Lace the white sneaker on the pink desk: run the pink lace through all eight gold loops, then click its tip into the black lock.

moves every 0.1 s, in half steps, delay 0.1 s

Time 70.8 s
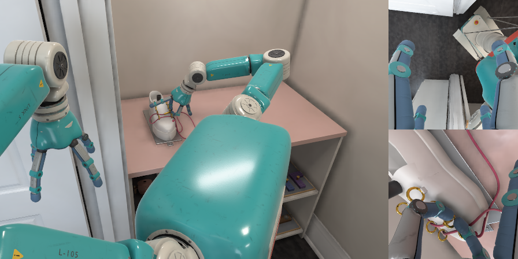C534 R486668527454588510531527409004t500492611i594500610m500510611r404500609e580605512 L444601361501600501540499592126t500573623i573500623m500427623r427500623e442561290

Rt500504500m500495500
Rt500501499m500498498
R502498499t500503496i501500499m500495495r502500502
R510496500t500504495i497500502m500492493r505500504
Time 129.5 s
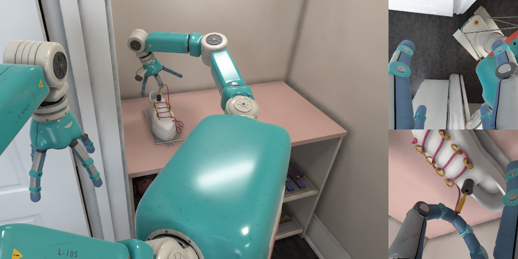C534 R476646543541591510477500597000t500495613i587500616m500506613r413500616e524597519 L444601361501600501540499592126t500573623i573500623m500427623r427500623e442561290

R503500500i498500501
R504502502i498500501r501500501
R504502502
R503502500t500506496i499500501r503500502
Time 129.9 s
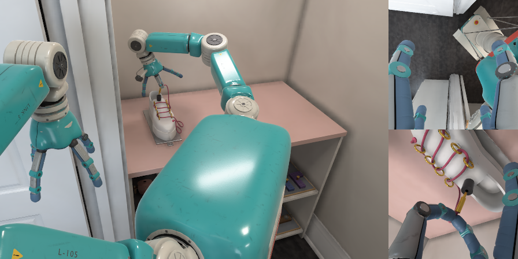C534 R476646543541591510477500597000t500495613i585500617m500506613r413500616e524597519 L444601361501600501540499592126t500573623i573500623m500427623r427500623e442561290

R502502499i499500501m500492494r501500500
Ri498500501
R499502498t500506495i498500501m500491494r501500500
R499502498i498500501r503500502
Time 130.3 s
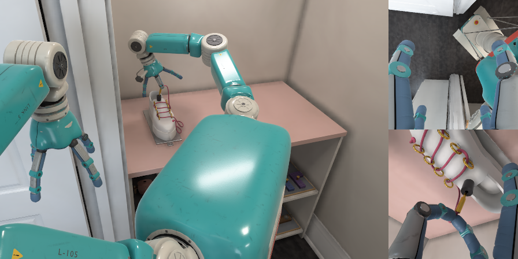C534 R476647543541591510477500597000t500495613i583500618m500506613r415500617e524597519 L444601361501600501540499592126t500573623i573500623m500427623r427500623e442561290

R499502498
R499502498i498500501r503500502
R496504498
R496504498i498500501r502500501
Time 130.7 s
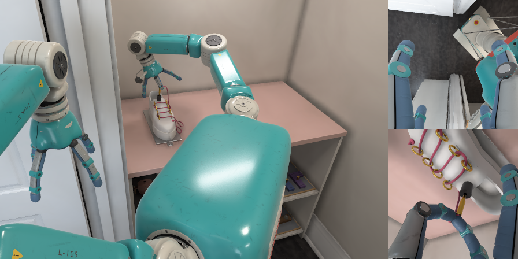C534 R476648543541591510477500597000t500495613i581500619m500506613r418500619e524598519 L444601361501600501540499592126t500573623i573500623m500427623r427500623e442561290

hold
hold
Rm500490493
Rt500507495i498500501r502500501
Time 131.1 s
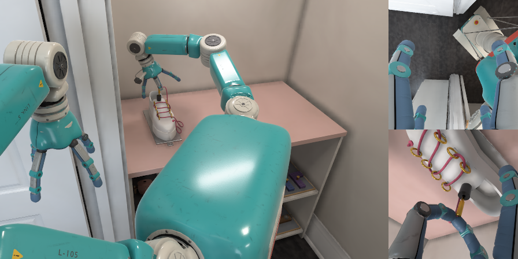C534 R475649542541591510477500597000t500495613i580500619m500506613r419500620e523598519 L444601361501600501540499592126t500573623i573500623m500427623r427500623e442561290

Ri497500502r503500502
Ri496500502r504500502
R503494500
R506488501r501500500
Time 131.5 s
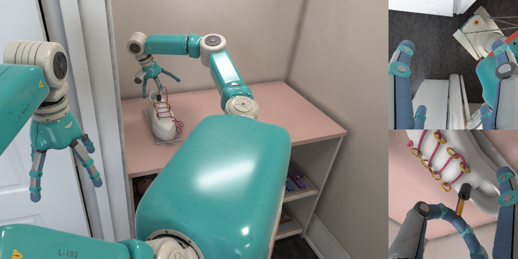C534 R475649542541591510477500597000t500495613i577500621m500506613r422500621e523598519 L444601361501600501540499592126t500573623i573500623m500427623r427500623e442561290

R506486501t500507494r501500500
R506486501t500506495i501500500m500491494r499500500
Rt500505496i504500498m500493495r496500498
R503494500i506500497m500492495r494500497
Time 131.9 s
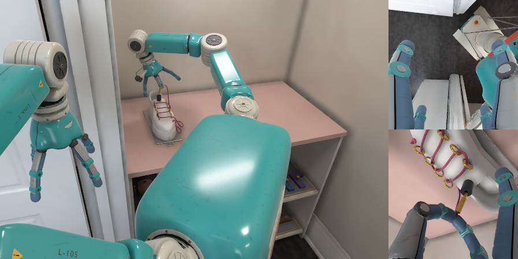C534 R476646543541591510477500597000t500495613i577500621m500506613r423500621e524597519 L444601361501600501540499592126t500573623i573500623m500427623r427500623e442561290

Rr495500497
Ri504500498r496500498
hold
hold
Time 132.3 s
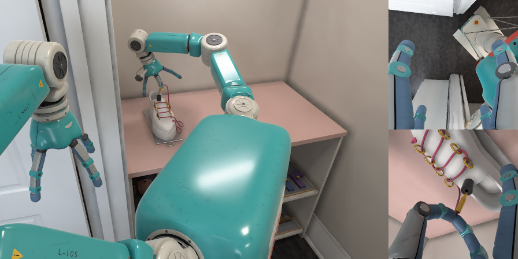C534 R476646543541591510477500597000t500495613i583500618m500506613r417500618e524597519 L444601361501600501540499592126t500573623i573500623m500427623r427500623e442561290

Rm500492494
R503496498t500506495
R503498498i499500500m500491494
R502500499r501500500
R502502499i499500501
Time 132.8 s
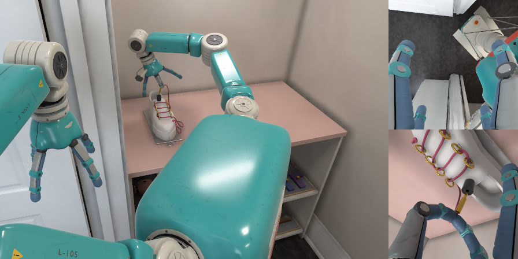C534 R476646543541591510477500597000t500495613i582500618m500506613r416500618e524597519 L444601361501600501540499592126t500573623i573500623m500427623r427500623e442561290

R502502499i499500501r501500501
R502502499r502500501
R500502500
R499502498r501500500
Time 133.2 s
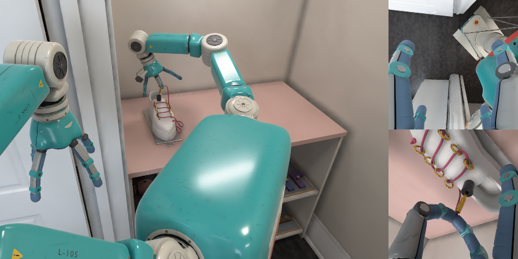C534 R476647543541591510477500597000t500495613i582500619m500506613r418500619e524597519 L444601361501600501540499592126t500573623i573500623m500427623r427500623e442561290

R496502498i499500501m500490493r502500501
R496502498t500507495i498500501
R496502498r502500501
R499502498i500500499r502500501
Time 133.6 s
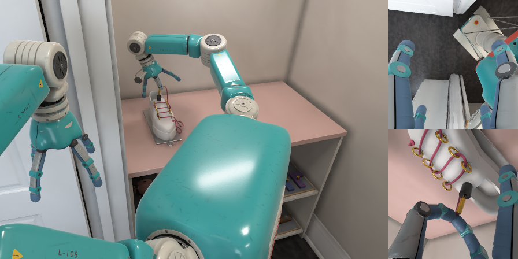C534 R475648542541591510477500597000t500495613i580500620m500506613r420500620e523598519 L444601361501600501540499592126t500573623i573500623m500427623r427500623e442561290

Ri499500500r502500501
Ri498500501r502500501
Rt500505495i499500501m500492494r501500500
Rt500505496i502500499m500493495r497500498
R500500500i505500497r494500497
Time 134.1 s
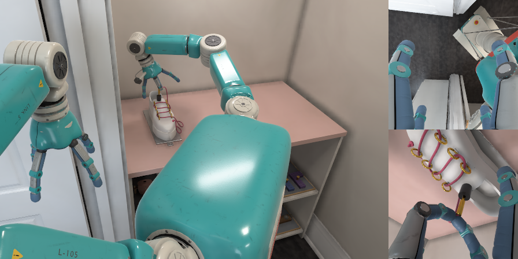C534 R475648542541591510477500597000t500495613i579500621m500506613r423500621e523598519 L444601361501600501540499592126t500573623i573500623m500427623r427500623e442561290

R500504500i506500497r493500497
R499506498i505500497r495500497
R500506497r497500498
R502506499m500492495
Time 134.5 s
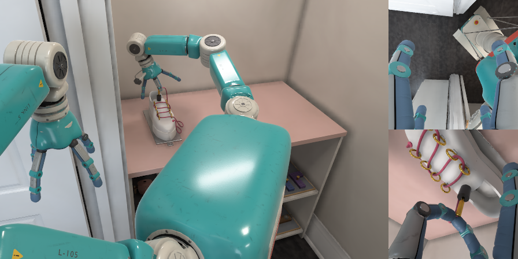C534 R475649542541591510477500597000t500495613i585500617m500506613r416500617e523598519 L444601361501600501540499592126t500573623i573500623m500427623r427500623e442561290

R500508500t500506496i499500500r500500501
R500508500i498500501m500491494r502500501
R500510500t500506495i496500502r504500502
R500512500r498500499
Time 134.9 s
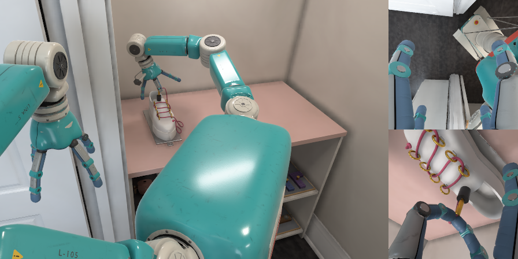C534 R475650542541591510477500597000t500495613i584500617m500506612r415500617e523599519 L444601361501600501540499592126t500573623i573500623m500427623r427500623e442561290

R500514500
R501516502
R503516500
R503516500
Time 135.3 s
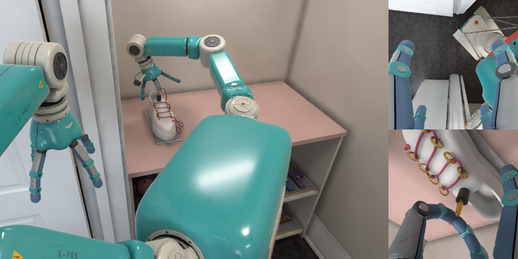C534 R474651542540591510477500597000t500495612i581500619m500506611r414500617e522599519 L444601361501600501540499592126t500573623i573500623m500427623r427500623e442561290

R501514502
R501508502t500507496i499500501m500490495
R501504502i497500502r500500499
R504500502t500507497i496500502
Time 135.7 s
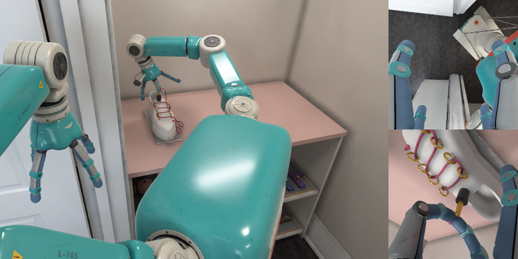C534 R474651542540591510477500597000t500495612i581500619m500506612r414500617e522599519 L444601361501600501540499592126t500573623i573500623m500427623r427500623e442561290

R504498502i499500501m500491495
R503496500i501500500r497500498
R503494500t500507495i501500500m500490494
Ri498500501r497500498
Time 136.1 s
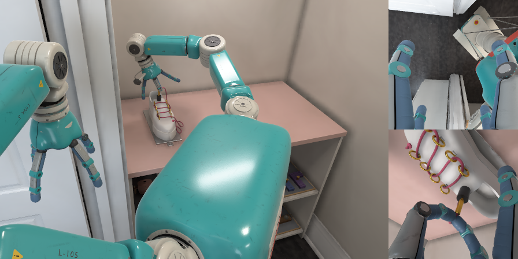C534 R474649542541591510477500597000t500495613i580500620m500507613r416500618e522599519 L444601361501600501540499592126t500573623i573500623m500427623r427500623e442561290

Ri498500501m500489493r499500499
Rt500506496i499500500m500491495r499500499
Rt500505496i502500499m500492495r497500498
Ri504500498r495500496
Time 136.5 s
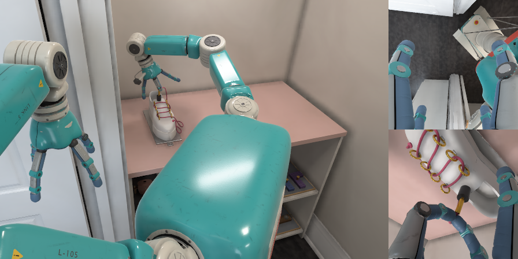C534 R475649542541591510477500597000t500495613i578500621m500506613r417500619e523598519 L444601361501600501540499592126t500573623i573500623m500427623r427500623e442561290

R500500500t500506495i504500498m500491494
R500504500i502500499
R502506499t500507495i499500500m500490494r498500498
R502510499m500490493r498500499
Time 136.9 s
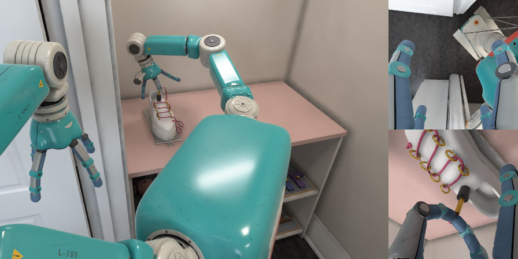C534 R475649542541591510477500597000t500495613i582500619m500506613r416500618e522599519 L444601361501600501540499592126t500573623i573500623m500427623r427500623e442561290

R500512500t500507495i497500501r499500499
R500512500i496500502
R501514502
R501516502t500506496i499500501m500491495r497500498
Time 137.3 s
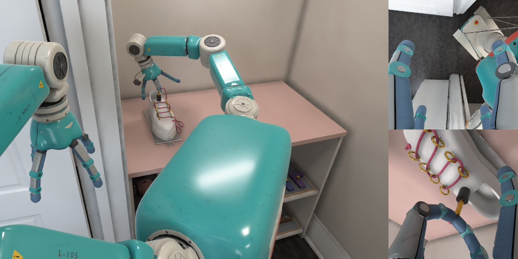C534 R474650542541591510477500597000t500495612i578500621m500506612r418500619e522599519 L444601361501600501540499592126t500573623i573500623m500427623r427500623e442561290

R501518502i502500499r495500497
R503520500i503500498
R503520500r495500497
R501522502m500490495
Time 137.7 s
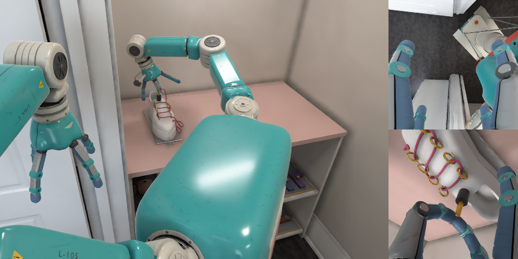C534 R474651542540591510477500597000t500495612i579500620m500506612r415500617e522599519 L444601361501600501540499592126t500573623i573500623m500427623r427500623e442561290

Rm500491495
Ri501500500
R501512502t500507496i500500501m500490495r499500499
R501508502i498500502r501500500
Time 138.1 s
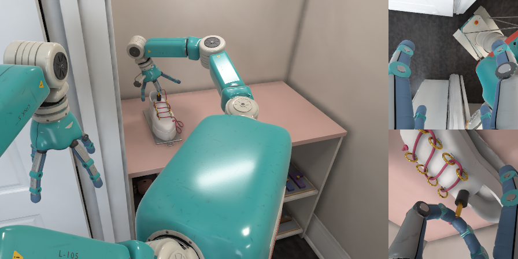C534 R474652542541591510477500597000t500495612i581500619m500507611r414500617e522600520 L444601361501600501540499592126t500573623i573500623m500427623r427500623e442561290

R501502502i496500502
R503500500t500506496i499500501
R503498500t500506496i501500499r496500497
R503494500
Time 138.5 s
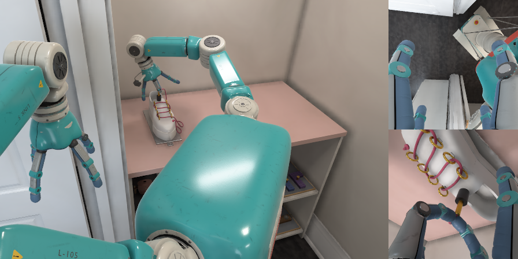C534 R474651542541591510477500597000t500495612i579500621m500506612r418500620e522599519 L444601361501600501540499592126t500573623i573500623m500427623r427500623e442561290

R503492500t500507495i502500499m500490494r495500497
R503490500i499500500r496500498
R503490500t500507495i498500501m500491494
Ri499500500
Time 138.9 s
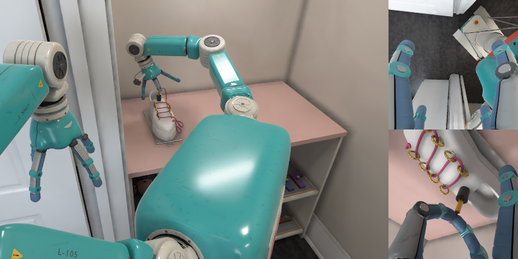C534 R474650542541591510477500597000t500494613i580500620m500506613r415500618e522599519 L444601361501600501540499592126t500573623i573500623m500427623r427500623e442561290

Ri498500501m500490493
Ri498500501r501500501
Ri497500501r502500501
R502498499
R502502499r501500500
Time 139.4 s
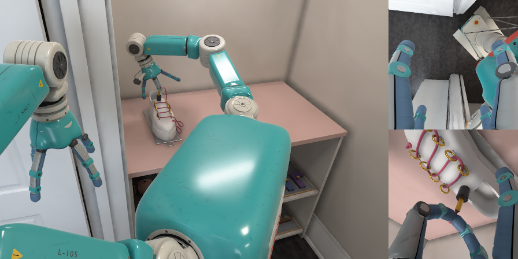C534 R474649542541591510477500597000t500495613i576500621m500506613r416500618e522599519 L444601361501600501540499592126t500573623i573500623m500427623r427500623e442561290

R502504499r502500501
R502506499r504500502
R502508499r505500502e499496498
R502510499r504500502
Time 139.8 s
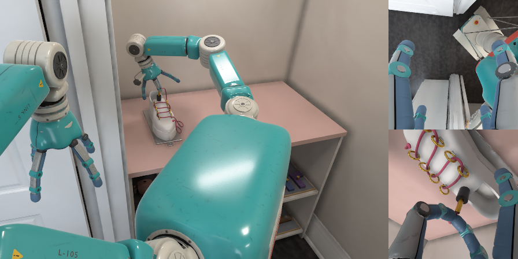C534 R474650542541591510477500597000t500495613i575500622m500506613r419500619e522599519 L444601361501600501540499592126t500573623i573500623m500427623r427500623e442561290

R502510499r504500502
R502512499r503500501
R501514502r503500501
R501516502
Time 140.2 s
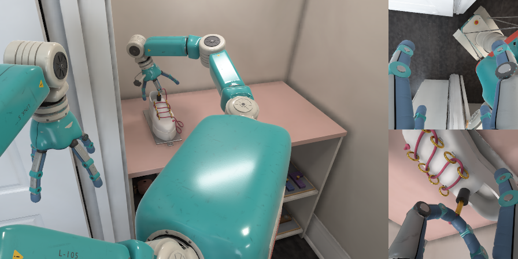C534 R475651542541591510477500597000t500495613i575500622m500506612r424500622e522598519 L444601361501600501540499592126t500573623i573500623m500427623r427500623e442561290

R500516500i502500499m500491495r498500499
R500518500t500506496i504500499r496500498
R500520500i504500498r495500498
R500522500i503500498
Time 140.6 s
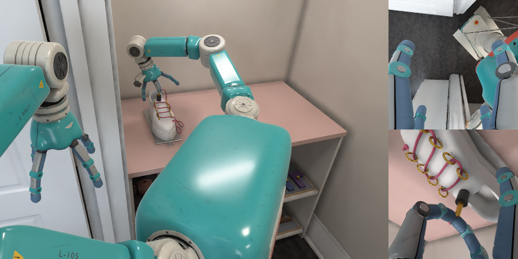C534 R475652542541591510477500597000t500495612i578500621m500506612r423500621e522599519 L444601361501600501540499592126t500573623i573500623m500427623r427500623e442561290

R501522502t500507496i501500499m500490495
R501524502i499500501r502500501
Ri498500502r503500501
hold
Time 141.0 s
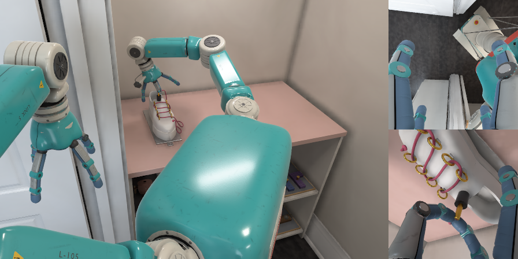C534 R475653542540591510477499597000t500495611i580500620m500507611r421500620e522599519 L444601361501600501540499592126t500573623i573500623m500427623r427500623e442561290

R500516500i497500501r503500501
R500510500
R501506502
R501502502
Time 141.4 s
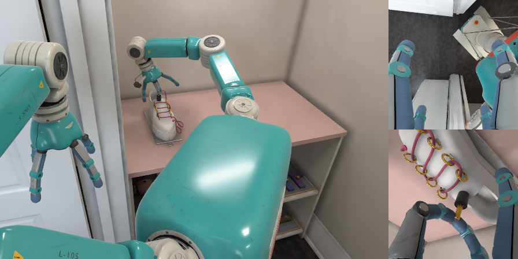C534 R474653542540591510477500597000t500495612i576500622m500507611r424500621e522599519 L444601361501600501540499592126t500573623i573500623m500427623r427500623e442561290

R500498500
R500496500
R503494500
R503492500t500506496i501500500m500491495r499500500
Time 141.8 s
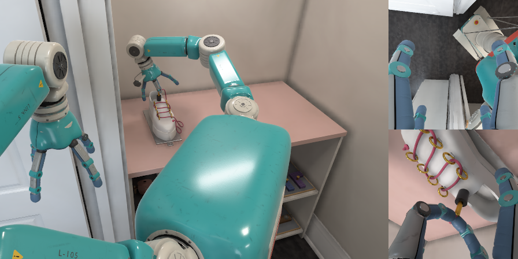C534 R474651542541591510477500597000t500495613i576500621m500506612r424500621e522599519 L444601361501600501540499592126t500573623i573500623m500427623r427500623e442561291

R503490500i503500499r497500499
R502486499i502500499m500490494r498500499
R502486499t500507494m500490493
Ri499500500r501500500
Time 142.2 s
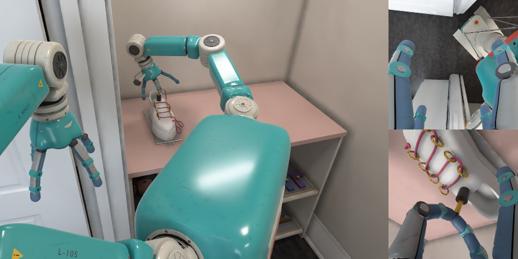C534 R474650542541591510477500597000t500494614i578500621m500506614r422500621e522598519 L444601361501600501540499592126t500573623i573500623m500427623r427500623e442561291

Ri498500501m500490492r502500501
hold
Ri498500501
Rr501500501
hold
